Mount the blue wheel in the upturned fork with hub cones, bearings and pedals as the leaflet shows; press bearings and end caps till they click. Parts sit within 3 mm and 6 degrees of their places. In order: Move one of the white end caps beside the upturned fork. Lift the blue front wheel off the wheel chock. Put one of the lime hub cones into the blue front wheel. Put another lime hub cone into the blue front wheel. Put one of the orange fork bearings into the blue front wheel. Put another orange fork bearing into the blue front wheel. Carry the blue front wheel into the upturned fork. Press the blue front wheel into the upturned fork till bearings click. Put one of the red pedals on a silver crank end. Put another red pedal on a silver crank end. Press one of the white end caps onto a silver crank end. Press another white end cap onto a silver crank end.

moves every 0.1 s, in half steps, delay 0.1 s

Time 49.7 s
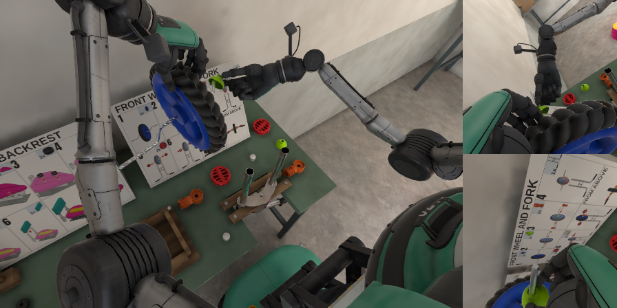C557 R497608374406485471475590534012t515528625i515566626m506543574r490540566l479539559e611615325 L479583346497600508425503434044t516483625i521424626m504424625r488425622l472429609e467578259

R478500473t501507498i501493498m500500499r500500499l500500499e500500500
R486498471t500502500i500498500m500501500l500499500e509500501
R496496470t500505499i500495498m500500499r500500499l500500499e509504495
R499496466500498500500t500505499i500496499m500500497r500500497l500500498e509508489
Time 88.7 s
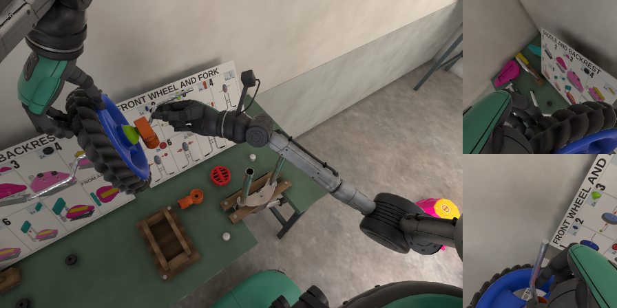C557 R462601338405484474469549582008t515531624i516564626m507544574r490540566l478539559e585620287 L437582323519597514588477541044t515483625i521424626m505424625r488424622l472429609e441537242

R496508476
R496506476
R496504480e505502496
R497504486e508498506
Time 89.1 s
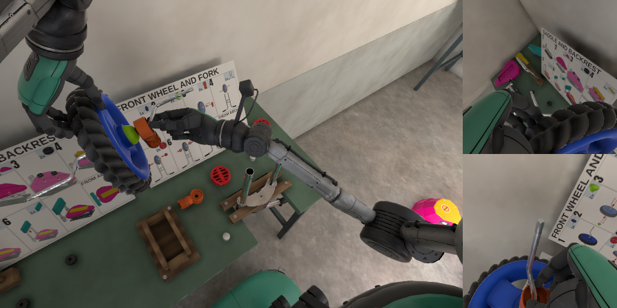C557 R461603333405484474469549582008t515531624i516563626m507544574r490540566l478539559e584621283 L437582323519597514588477541044t515483625i521424626m505424625r488424622l472429609e441537242

Re506498506
R501500497500498500500
hold
hold
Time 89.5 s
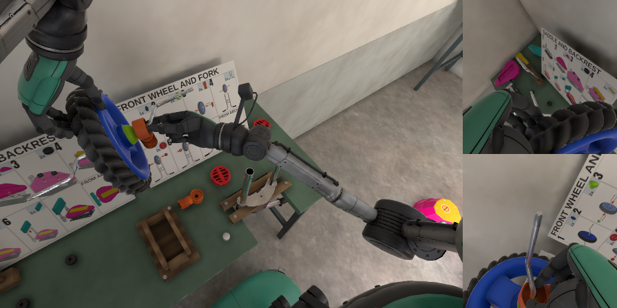C557 R461603332405484473469549582008t515531624i516563626m507544574r490540566l478539559e586621284 L437582323519597514588477541044t515483625i521424626m505424625r488424622l472429609e441537242

R511498501t499497501i499503500 L500494500500510500500
R520502504t499491501i499509500 L501494502500520500500
R534516501t500486501i500514500 L503494503500528500500
R548528499t500485500i500514500 L504496505499534503500
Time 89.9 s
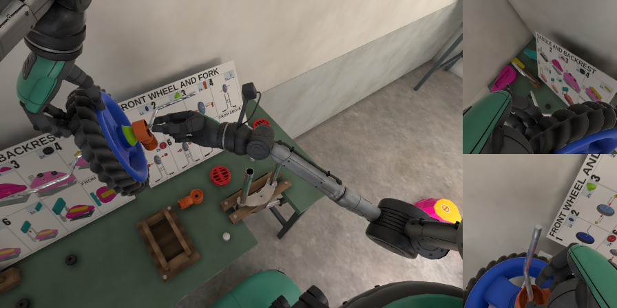C557 R463604333405484473469549582015t515526625i515568626m507544574r490540566l478539559e588621285 L437582323520597512592477532044t515483625i521424626m505424625r488424622l472429609e441537241

R563532500 L503494503499536503500
R571530506500500500500 L503494503499536503500
R568530507504500494500 L505494503499536503500
R556530504509498489500 L505496503499536503500
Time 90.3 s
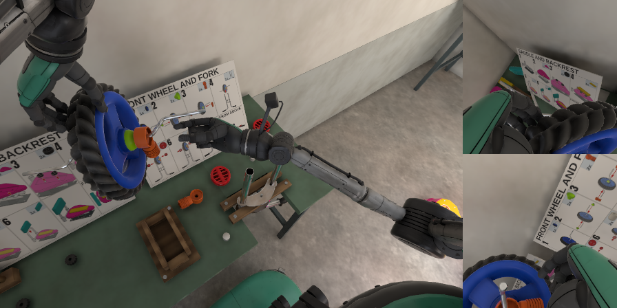C557 R476611334405485474470549582034t515513625i515580626m507544574r490540566l478539559e601620284 L438582324520598505598480507044t515483625i521424626m505424625r488424622l472429609e439537239

R534532499515496482500 L505494503501536502500
R512532492521494474500 L505494503501536502500
R500532487523492469500 L505496503499536503500e491496486
R495530485523492469500 L506496500499536503500
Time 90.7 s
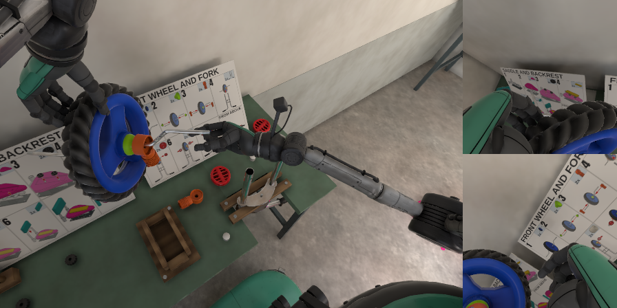C557 R482620333405506469474541587034t515513625i515580626m507544574r490540566l478539559e609616287 L439582324518598498596482478044t515483625i521424626m505424625r488424622l472429609e437538236

R492530484521492470500 L508494499501538504500
R492532482521494470500 L508496499501538504500
R492530482521494470500 L508494499501536504500
R491532480521492468500 L510494499501536502500
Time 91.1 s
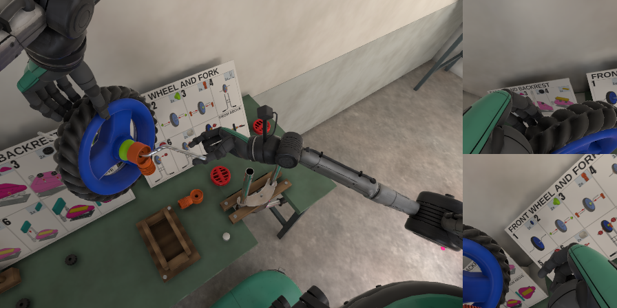C557 R481626330410529468477533592034t515513625i515580626m507544574r490540566l478539559e607616287 L440582325514599494588484455044t515483625i521424626m505424625r488424622l472429609e435538233

R491536480521492468500 L510494499501536502500e490500484
R490540482521494468500 L509496497501536502500e490498484
R492546484519494468500 L509496497501536504500e490502484
R492548484519492468500 L509494497501536504500e490504484
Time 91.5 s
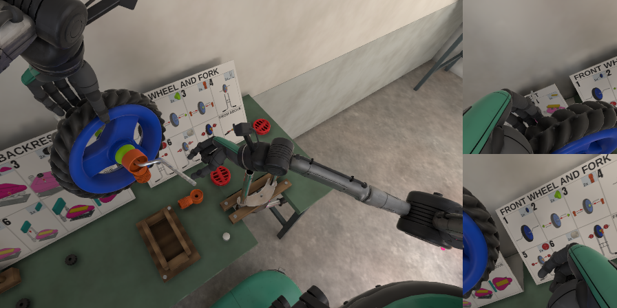C557 R480637326423556470479522595034t515513625i515580626m507544574r490540566l478539559e602617288 L442582324510599491571487431044t515483625i521424626m505424625r488424622l472429609e432538228

R493556485518494466500 L509496495501536504500e490506482
R494556489520494466500 L509494495503536501500e489504480
R497566492520494466500 L508496493503536501500e489506480
R499570496518494466500 L510494492501538502500e492502482
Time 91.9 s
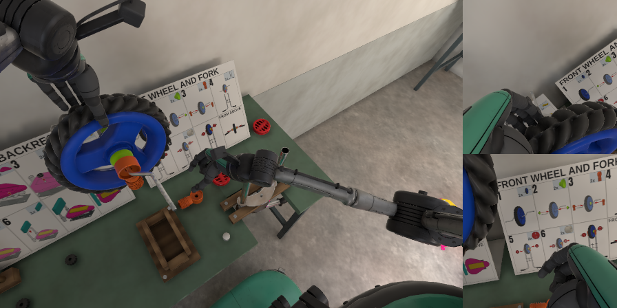C557 R479649324438574475479514597034t515513625i515580626m507544574r490540566l478539559e598618289 L443582324506599490553489416044t515483625i521424626m505424625r488424622l472429609e431539225

R503578501518496466500e466500505 L509496490501538504500
R504582507518498466500e463498504 L508496493503536503500
R506586519518498466500 L508492493503536501500
R510590524516500467500 L508496491503536501500
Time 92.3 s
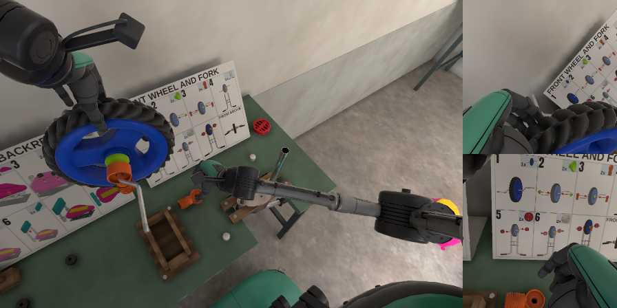C557 R480666325459590485478506597034t515513625i515580626m507544574r490540566l478539559e591618290 L445582322500600491529492405044t515483625i521424626m505424625r488424622l472429609e429540221

R509572527513500475500 L507496489503536501500
R508548523509502482500 L507496489503536501500
R505522515505502490500 L507496489503536501500
L507494489504536501500
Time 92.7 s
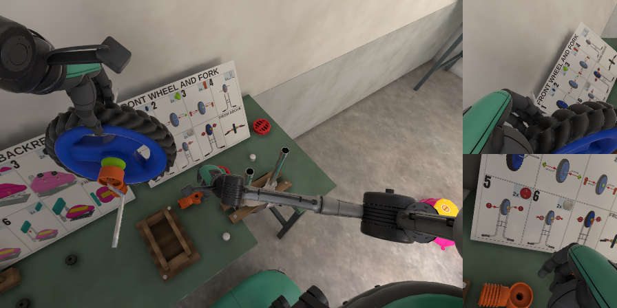C557 R482680331474596493479501598034t515513625i515580626m507544574r490540566l478539559e583618290 L446582320497600493502493400044t515483625i521424626m505424625r488424622l472429609e427543218

R502500499502500499500 L507494489504536501500
L504496488503536501500
L504496488503538501500
R502498499 L503496489504538501500
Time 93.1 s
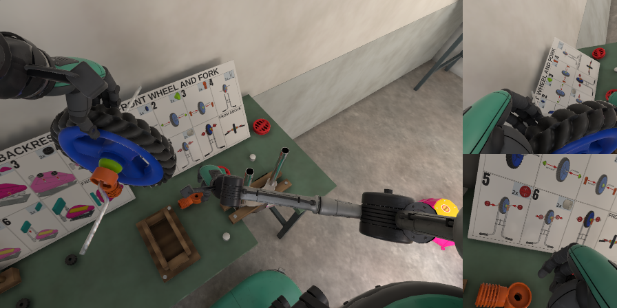C557 R482681331475597494479501598034t515513625i515580626m507544574r490540566l478539559e582618289 L447582318495600497472496404044t515483625i521424626m505424625r488424622l472429609e426546215

L503496489504536501500
L503496489503536501500
L503494489502536499500
L503496489504536499500e500506500
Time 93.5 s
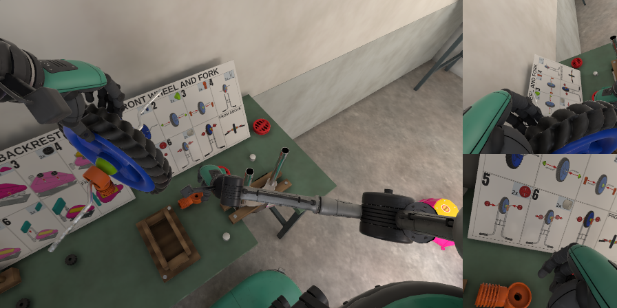C557 R482680331475597494479501598034t515513625i515580626m507544574r490540566l478539559e582618290 L447582316494600501450498413044t515483625i521424626m505424625r488424622l472429609e425548214

L500496487504538499500e500502500
L498496488504536499500
L499498492502528499500
L501494496502520499500
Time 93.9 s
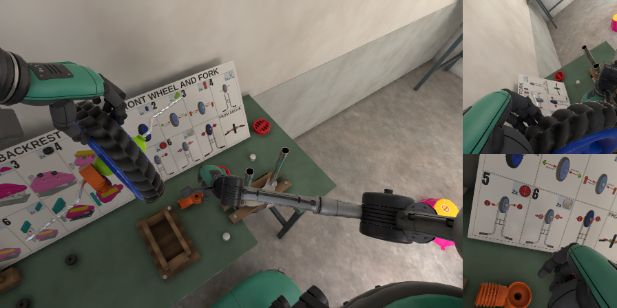C557 R482681331475597494479501598034t515513625i515580626m507544574r490540566l478539559e582618289 L447582314497600505430501429044t515483625i521424626m505424625r488424622l472429609e425550215

hold
L501496497
L501494497501500502500
hold
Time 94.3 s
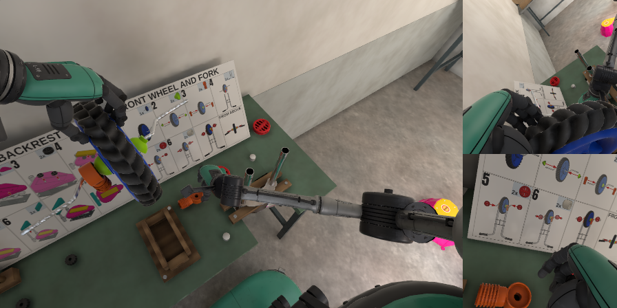C557 R482680331475597494479501598034t515513625i515580626m507544574r490540566l478539559e582618290 L447582314497600506425502434044t515483625i521424626m505424625r488424622l472429609e426551216

R499500498
R495510497
R489518497
R486526496
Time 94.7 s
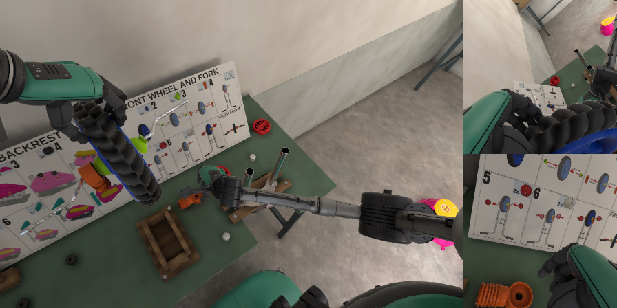C557 R482682331475597494479501598034t515513625i515580626m507544574r490540566l478539559e582618289 L447582314497600506425501434044t515483625i521424626m505424625r488424622l472429609e426551216

R486530496
R489532497
R491530499
R493524498 L502496499
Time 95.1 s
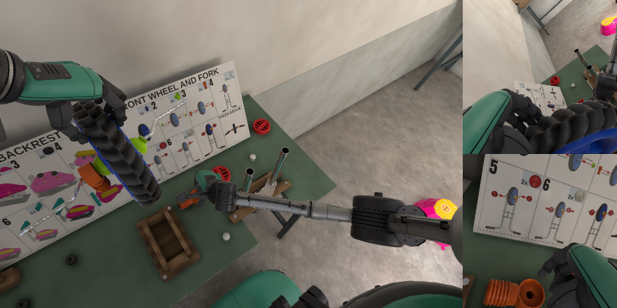C557 R478689330475597494479501598034t515513625i515580626m507544574r490540566l478539559e576618287 L447582314497600506425501434044t515483625i521424626m505424625r488424622l472429609e426551216

R497516499
R499508498
hold
Lt504453481m500517494r501505500
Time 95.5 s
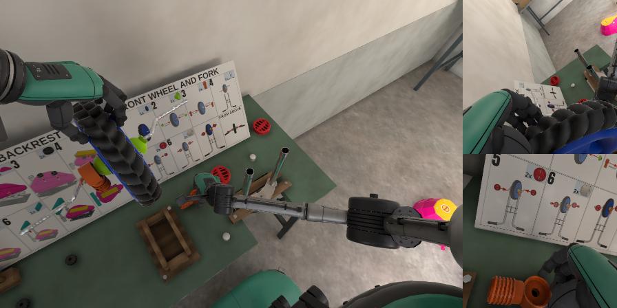C557 R478692330475597494479501598034t515513625i515580626m507544574r490540566l478539559e574618287 L447582314497600506425501434044t515483625i521424626m505424625r488424622l472429609e426551216

hold
Rt500504500i500497500
R502500499501502502500t500507500i500495500 Lr500507499
Ri500495500
